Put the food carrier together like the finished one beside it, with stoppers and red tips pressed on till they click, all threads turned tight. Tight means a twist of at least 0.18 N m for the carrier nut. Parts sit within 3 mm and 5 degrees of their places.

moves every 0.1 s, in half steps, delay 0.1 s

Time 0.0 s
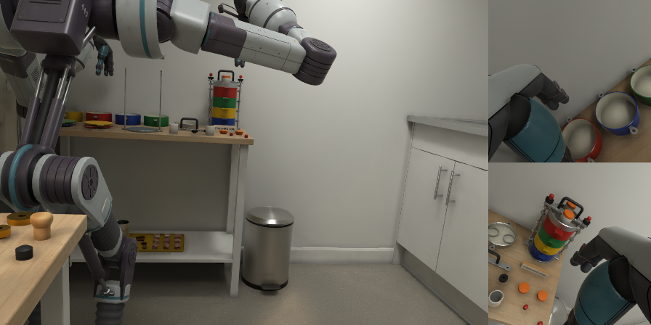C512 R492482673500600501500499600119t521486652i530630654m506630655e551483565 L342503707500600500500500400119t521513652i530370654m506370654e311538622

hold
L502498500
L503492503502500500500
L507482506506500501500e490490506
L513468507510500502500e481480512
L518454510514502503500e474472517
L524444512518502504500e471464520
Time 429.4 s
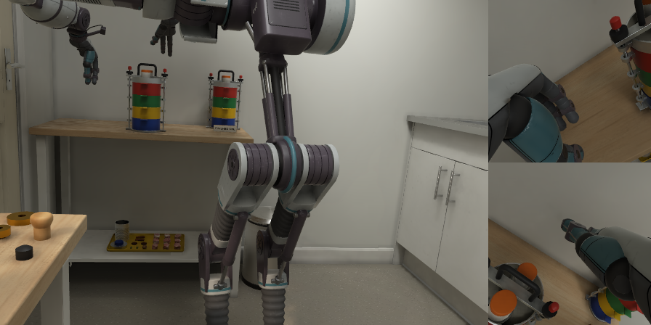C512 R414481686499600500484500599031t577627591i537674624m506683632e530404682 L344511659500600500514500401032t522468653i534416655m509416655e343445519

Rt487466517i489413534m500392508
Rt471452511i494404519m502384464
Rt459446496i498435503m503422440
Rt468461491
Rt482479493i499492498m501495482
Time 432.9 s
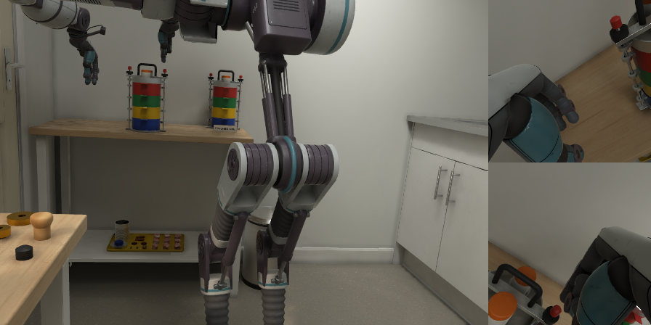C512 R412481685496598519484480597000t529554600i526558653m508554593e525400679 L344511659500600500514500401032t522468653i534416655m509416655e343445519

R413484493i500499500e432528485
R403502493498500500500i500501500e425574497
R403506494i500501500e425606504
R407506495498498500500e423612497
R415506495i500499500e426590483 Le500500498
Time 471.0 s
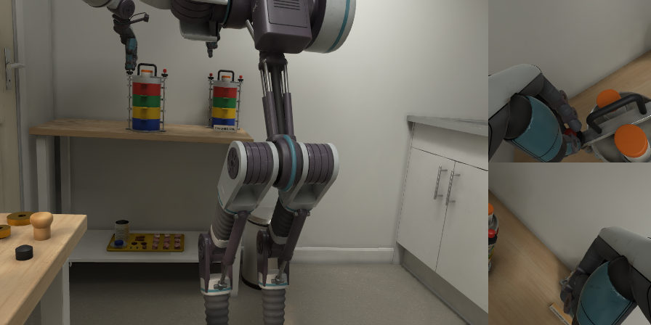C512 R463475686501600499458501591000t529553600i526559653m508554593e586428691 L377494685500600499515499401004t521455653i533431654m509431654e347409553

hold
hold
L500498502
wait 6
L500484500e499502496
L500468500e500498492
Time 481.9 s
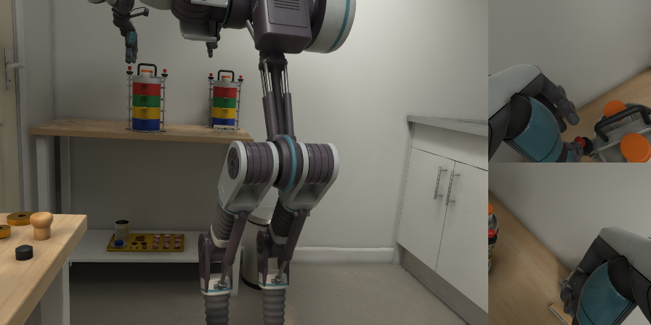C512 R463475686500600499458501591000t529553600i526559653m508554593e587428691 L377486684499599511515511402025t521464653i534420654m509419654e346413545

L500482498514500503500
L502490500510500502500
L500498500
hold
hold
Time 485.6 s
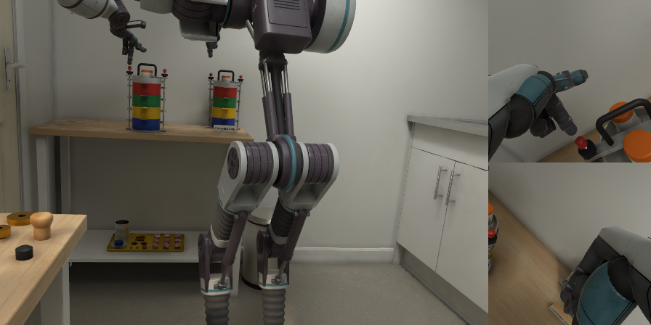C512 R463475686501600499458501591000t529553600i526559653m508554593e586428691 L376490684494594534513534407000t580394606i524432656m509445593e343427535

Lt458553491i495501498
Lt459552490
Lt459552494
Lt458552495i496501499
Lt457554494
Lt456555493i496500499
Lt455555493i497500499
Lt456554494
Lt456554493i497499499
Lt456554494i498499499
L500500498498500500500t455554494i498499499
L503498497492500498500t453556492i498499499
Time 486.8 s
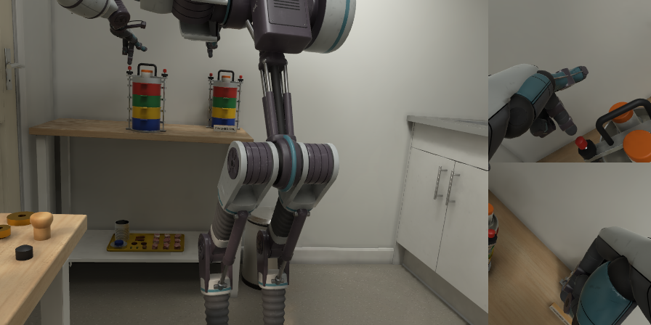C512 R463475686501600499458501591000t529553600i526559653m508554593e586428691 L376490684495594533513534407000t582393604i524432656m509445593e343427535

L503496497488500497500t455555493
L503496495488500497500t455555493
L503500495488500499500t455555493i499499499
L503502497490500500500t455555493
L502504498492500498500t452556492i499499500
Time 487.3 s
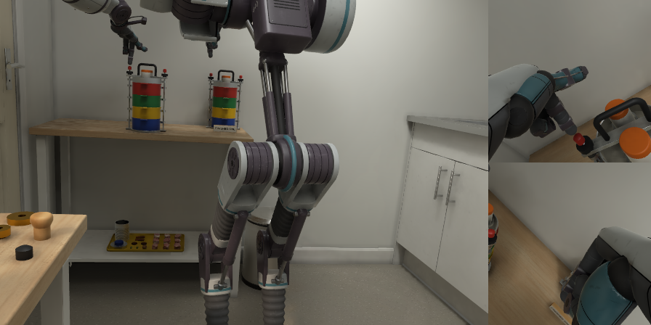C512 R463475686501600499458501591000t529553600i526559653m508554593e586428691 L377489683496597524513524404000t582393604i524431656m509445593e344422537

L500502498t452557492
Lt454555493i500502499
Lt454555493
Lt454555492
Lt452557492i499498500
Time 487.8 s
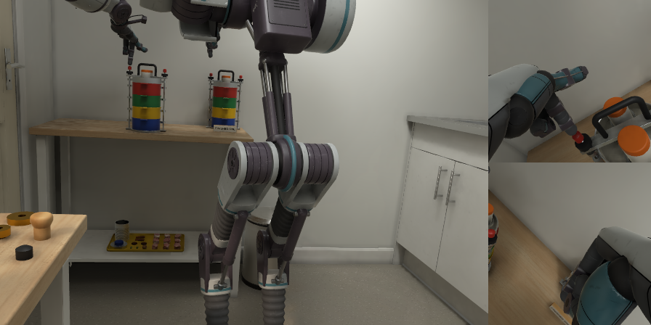C512 R463475686501600499458501591000t529553600i526559653m508554593e586428691 L377490682497597522514523404000t582393604i524432656m509445593e344421538

Lt451557492i500498500
L500502500t453555493
L500506500500498502500t453555493i500501499
L500506500t453556492
L500504500t451557492
L500504500t451557491i500499500
Lt452555493i500500499
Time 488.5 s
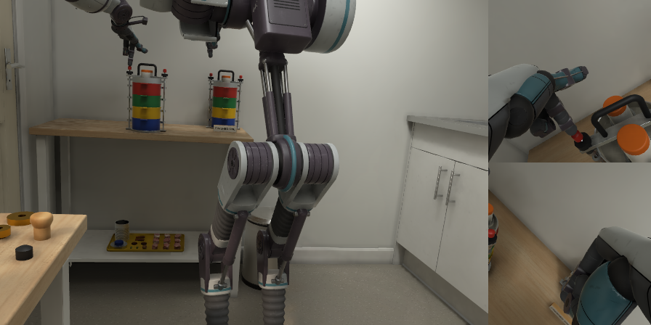C512 R463475686501600499458501591000t529553600i526559653m508554593e586428691 L377491682496597522514523404000t582393604i524432656m509445593e344421538

L500504500t451557492i500501500
L500500500t452555493i501502500
Lt451557492i501503499
Lt451557491i501505499
Lt452556492i501507498
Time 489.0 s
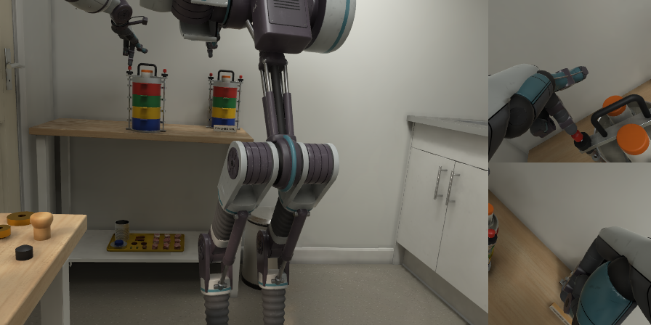C512 R463475686501600499458501591000t529553600i526559653m508554593e586428691 L377491682496597522514523404000t581393604i525431656m509445593e344421538

Lt452556492i502509498
Lt452555493
Lt452555493i502508498
Lt450557492i501508498
Lt450557491i501508497
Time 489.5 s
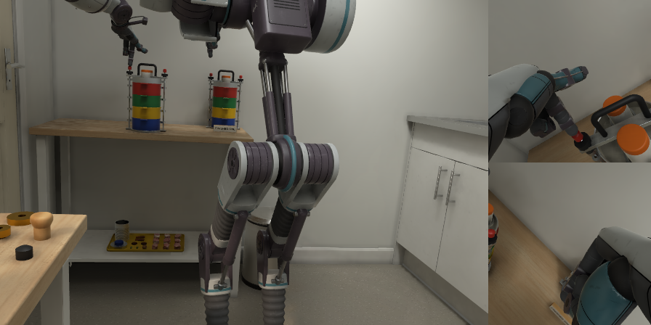C512 R463475686501600499458501591000t529553600i526559653m508554593e586428691 L377491682496597522514523404000t580394605i526433656m509445593e344421538

L500504500t454554491i501510496
L500508500t459552486i501511497
L500510498t460552486i501512496
L500510498498500500500t456554491i501513496
L498510498t453556492i501512495
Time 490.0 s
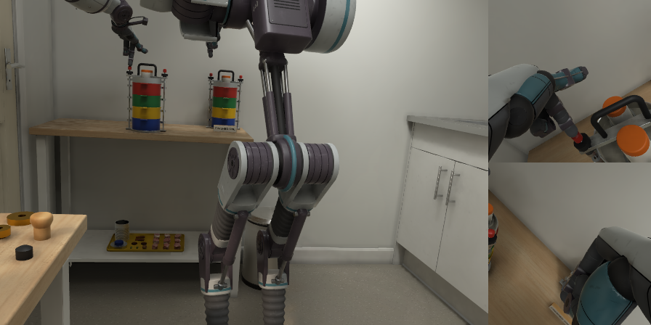C512 R463475686501600499458501591000t529553600i526559653m508554593e586428691 L377491682496597523514523404000t582393604i525436655m509445593e344421538

L498512498t454555493
Lt454555493i502515494
Lt453555493
Lt451557492
Lt451557492i502513495
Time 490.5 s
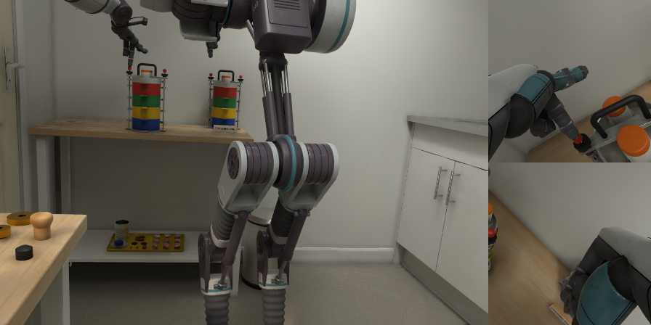C512 R463475686501600499458501591000t529553600i526559653m508554593e586428691 L377491683496597523514523404000t582393603i526440654m509445593e344421538

Lt452555493
Lt453555493
Lt452555493i502511495
Lt452555494
Lt450557492i502510496
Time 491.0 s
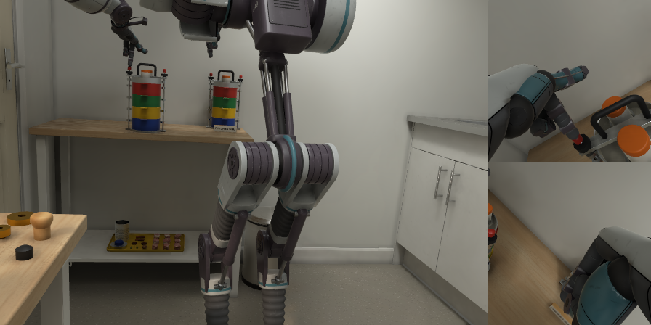C512 R463475686501600499458501591000t529553600i526559653m508554593e586428691 L377491682496597523515523404000t582393603i526440654m509445593e344421538

Lt452555493
L500508500t452555493
L500506502t452555493i502509496
L497504503t452555493
L497500503t450557492
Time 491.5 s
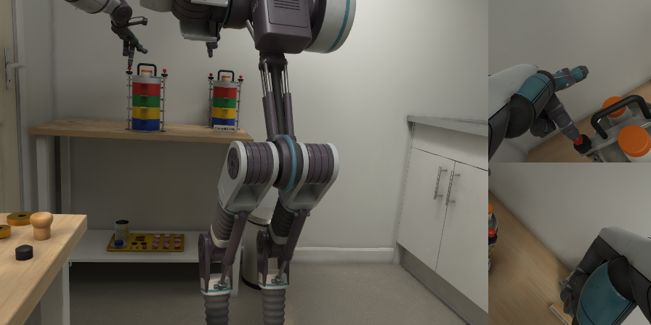C512 R463475686501600499458501591000t529553600i526559653m508554593e586428691 L376491683496597522515523404000t582393603i526441653m509445593e344421539

L500498502t450557492i502509497
L500496502t451555493
L500496502t452555493
L500496502t452555492
Lt450557492i499497501
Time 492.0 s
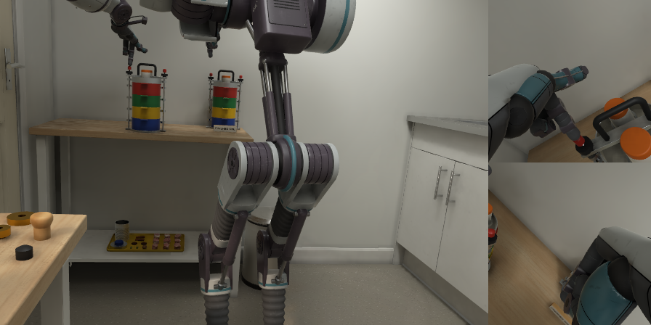C512 R463475686501600499458501591000t529553600i526559653m508554593e586428691 L376490683496598522514522404000t582393603i528443653m509445593e344420539

Lt450557492i498493502
Lt451555493i498493502
Lt452555493
Lt451556492i500498500
Lt450557492i501502500
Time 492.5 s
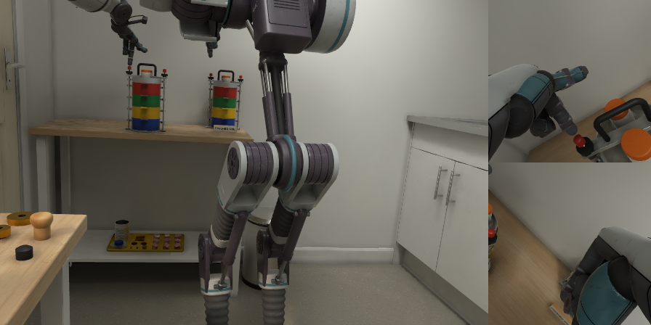C512 R463475686501600499458501591000t529553600i526559653m508554593e586428691 L376490683496598522514522404000t582393603i525431656m509445593e344420539

Lt452554494i501490502
Lt453552493i501491502
Lt457549489i502492502
Lt459548488i502495501
Lt460548488i503495501
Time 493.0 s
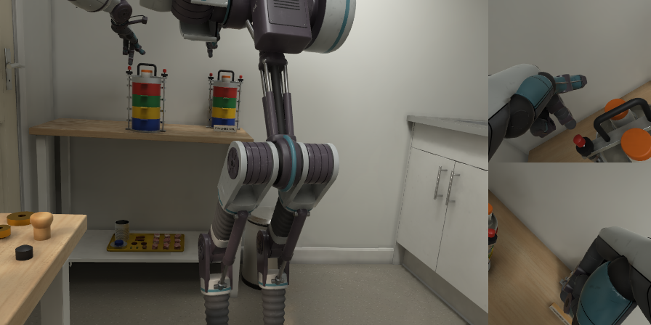C512 R463475686501600499458501591000t529553600i526559653m508554593e586428691 L376490683496598522514522404000t573396612i526420658m509445593e344420539

Lt460547488
Lt460547489i503498500
Lt460547489i503500500
Lt460547489
Lt460546489i503498500
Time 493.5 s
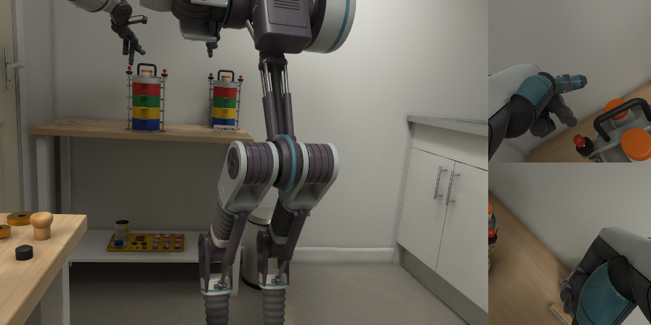C512 R463475686501600499458501591000t529553600i526559653m508554593e586428691 L376490683496598522514522404000t573397613i529418659m509445593e344420539

Lt459546490
Lt459546490
Lt459546490
L500494500t460546490
L498474500t459546490
L487460495498502500500t460546490
L459468483494502499500t459546490
R492500498 L429490470490502498500t460546490
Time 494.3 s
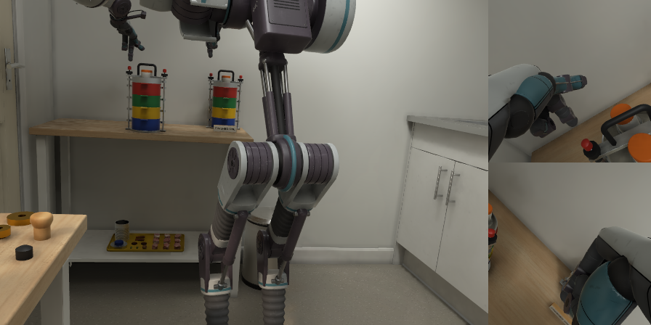C512 R463475687500600499458501591000t529553600i526559653m508554593e586428691 L373484682496598520514520403000t574396612i529418659m509445593e344419536

R470500497504502501500 L410508461486504499500t459546490
R444500495506502501500 L403516460486504499500t460546490
R421500496508502502500 L401518459486504497500t459546490
R407502495510504502500 L401520459484504496500t460545490
R403500494511504505500 L404516460484504498500t459546490e498530481
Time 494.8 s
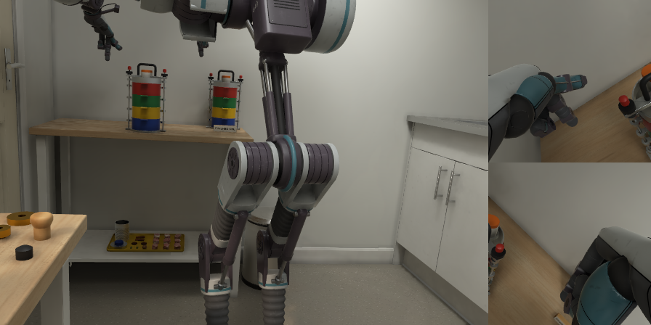C512 R448475686499600504460496591000t529553600i526559653m508554593e570427693 L349487671499600508510508401000t573397613i529418659m509445593e343428527

R403502493511504505500 L414514464486504499500t460545490
R405500495509504504500 L431512470490502500500t459546490
R403500493511504505500 L453508479494502501500t460545490
R403500494511504507500 L476506488t459546490
R403502493511504507500 Lt460545490
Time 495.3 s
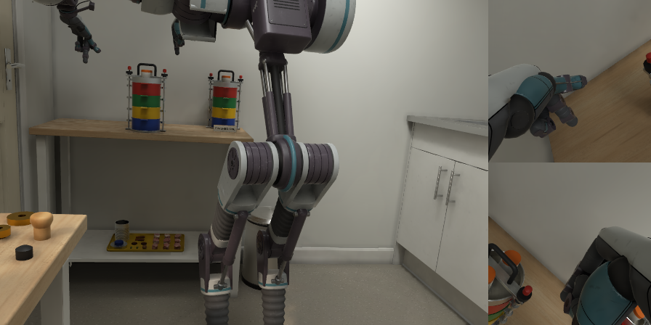C512 R425475685497599512463487592000t529553600i526559653m508554593e549425692 L333490664500600501508501400000t574396612i529417659m509445593e343432525

R405500495511504505500 Lt459546490
R405500495511502505500 Lt460545490
R403500494511502507500 Lt459546490
R403500494511504507500 Lt460545490
R403500494511504507500 Lt459546490
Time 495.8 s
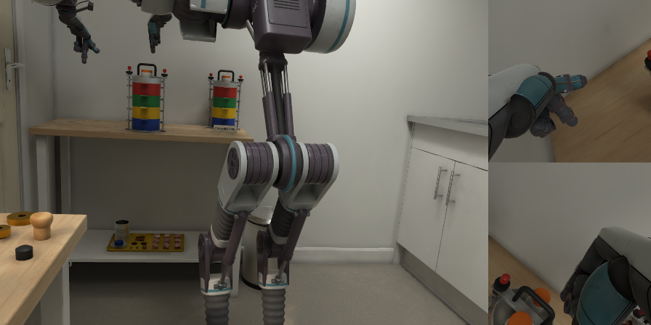C512 R400475684493598521466478592000t529553600i526559653m508554593e525425687 L333490664500600500508500400000t573397613i529417659m509445593e343432525

R407502493511504507500 Lt460545490
R421508495509502504500 Lt459546490
R439516497507502504500 Lt460545490
R461524499 Lt459546490
R482530500503500503500 Lt460545489
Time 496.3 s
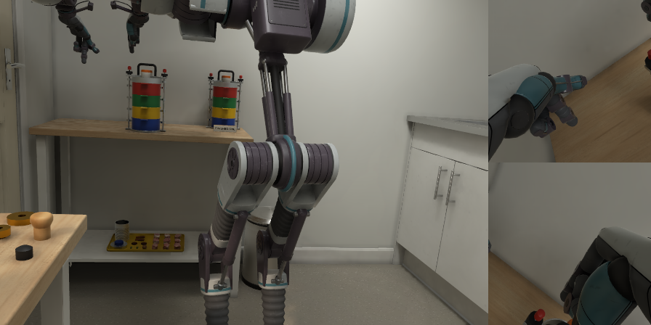C512 R379477683491596528470471591000t529553600i526559653m508554593e504425678 L333490664500600500508500400000t573396612i529417659m509445593e343432524

R495534503 Lt459546490
R500536502 Lt460545489
R500534500 Lt459546490
R500530498 L500500500t460545489
Lt460546490
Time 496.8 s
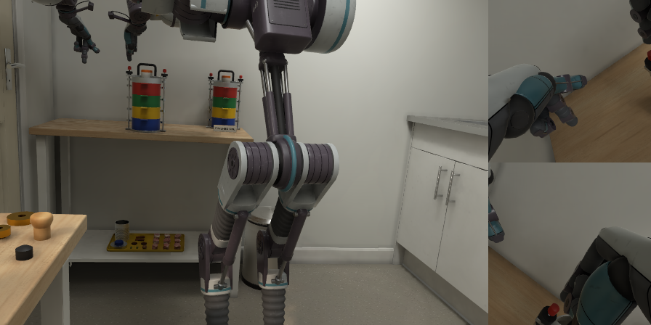C512 R378487683491595529470470591000t529553600i526559653m508554593e501430677 L333490664500600500508500400000t573397613i529417659m509445593e343433524

R500504500 Lt460545489
Lt459546490
Lt460546490
Lt459546490
Lt460545489
R500502500 Lt459546490
R502506502 Lt460545489
R502508502e502512502 Lt460546490
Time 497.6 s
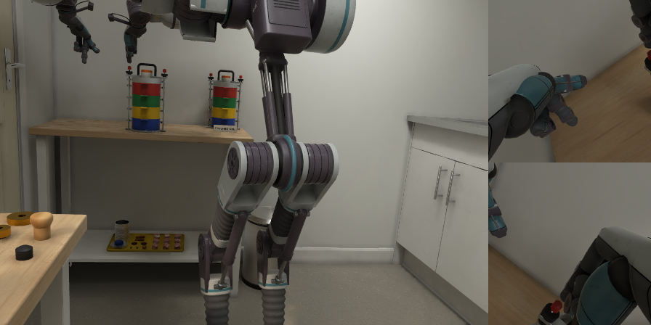C512 R378487683490595529470470591000t529553600i526559653m508554593e501431677 L333490664500600500508500400000t573396612i529417659m509445593e343433524

R500508502e503526505 Lt460545489
R500508500e501530504 Lt459546490
R500510500e503532505 Lt460546490
Re500522502 Lt459546490
R500504500 Lt460545489
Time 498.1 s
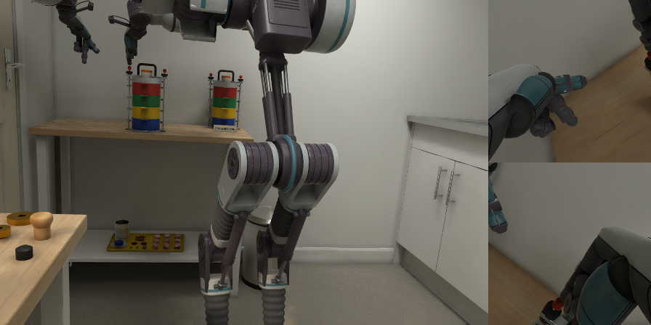C512 R378490683490595528470470591000t529553600i526559653m508554593e502438678 L333490664500600500508500400000t573396612i529417659m509445593e343432524

R500502500 L500500500t460546490
R500504500 Lt460545489
Lt459546490
R500504500 Lt460546490
Lt460546490
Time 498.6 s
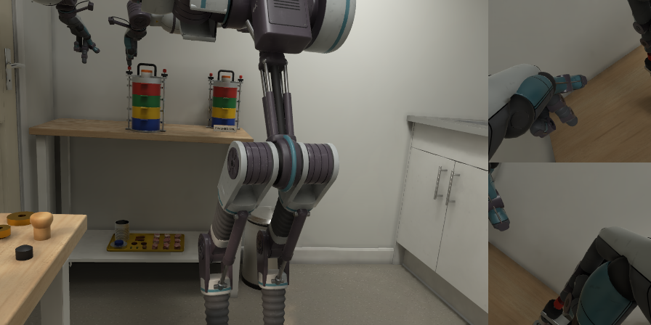C512 R378490683490595529470470591000t529553600i526559653m508554593e502438678 L333490664500600500508500400000t573396612i529417659m509445593e343432524

Lt460545489
R500500500i499502501 Lt459546490
Ri499503501 Lt460546490
Ri499502501 Lt460546490
Ri500501500 Lt460545489
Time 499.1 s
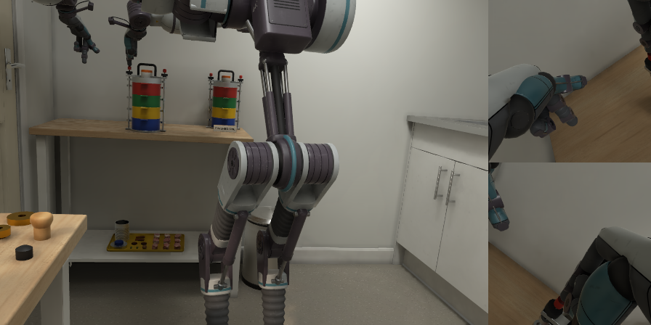C512 R378490683490595529470470591000t529554600i526560654m508554593e502438678 L333490664500600500508500400000t573397613i529417659m509445593e343432525

Lt459546490
Ri500499500 Lt460546490
Ri499503501 Lt460546490
R500506500i499502501 Lt460545489
R500510500i500499500 Lt459546490
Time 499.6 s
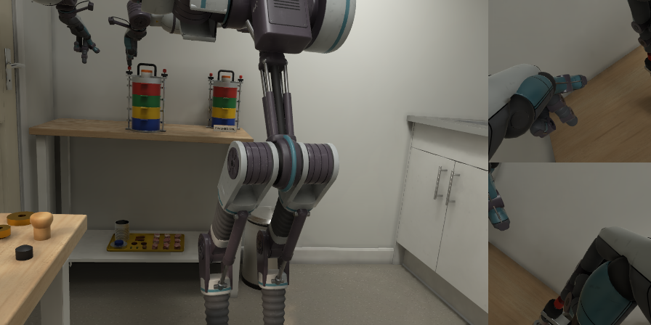C512 R378490683490595529470470591000t529554600i526561654m508554593e502438678 L333490664500600500508500400000t573396612i529417659m509445593e343432525

R500512502 Lt460546490
R500512502i500497499 Lt460546490
R500514502 Lt460545489
Ri500497499 Lt459546490
Lt460546490
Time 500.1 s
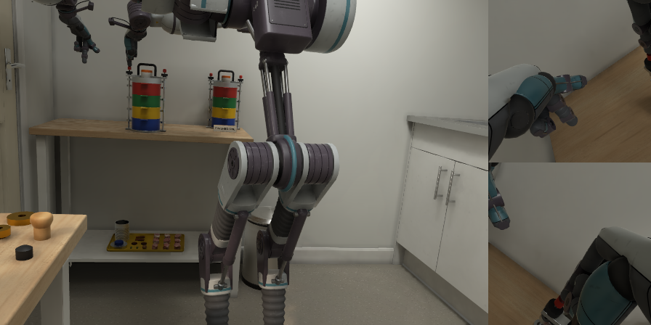C512 R378491683490595529470469590000t529554600i526561654m508554593e502438678 L333490664500600500508500400000t573396612i529417659m509445593e343432525

Lt460546490
R500512500i500497499 Lt460545489
Lt459546490
R500498502500500500500 Lt460546490
R500476500 Lt460546490
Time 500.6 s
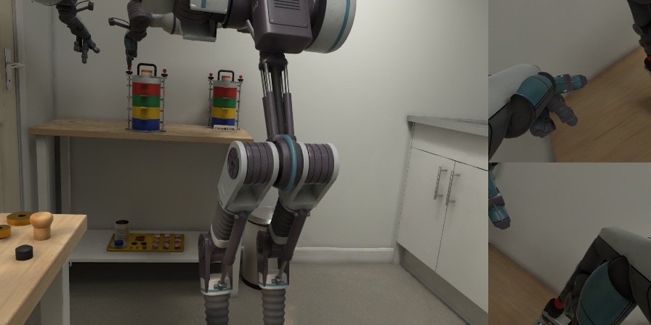C512 R378491683490595529470469590000t529554600i526560654m508554593e502438678 L333490664500600500508500400000t573396612i529417659m509445593e343432525

R500454498 Lt460545489
R503432497498500500500i500499500 Lt459546490
R511428496i500501500 Lt460546490
R540440497495498497500 Lt460546490
R573460496493498496500e563484531 Lt460545489
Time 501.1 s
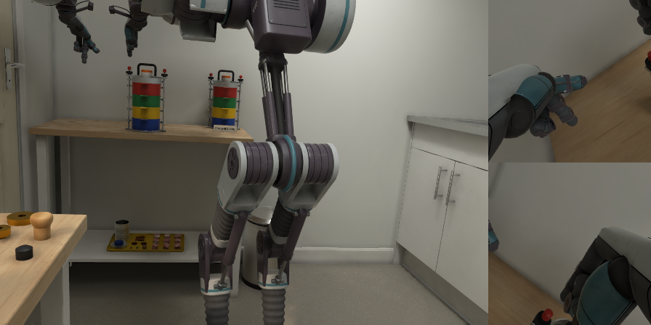C512 R379479683490595528470470591000t529554600i526559653m508554593e503431678 L333490664500600500508500400000t573397613i529416659m509445593e343432525

R597478495489498495500 Lt459546490
R610490494487498495500 Lt460546490
R614492493487498493500 Lt460546490
R615494491485498493500 Lt460545489
R615494489485498493500 Lt459546490
